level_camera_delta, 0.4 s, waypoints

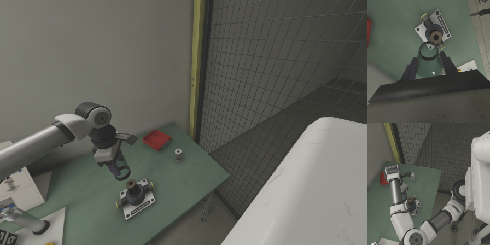R -248 404 286, 0 100 -1, 21 -1 -98, 56. Base. Camera 1394, 0 58 82, 100 0 0

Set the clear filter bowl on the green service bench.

R419600559500500501490 B500500500
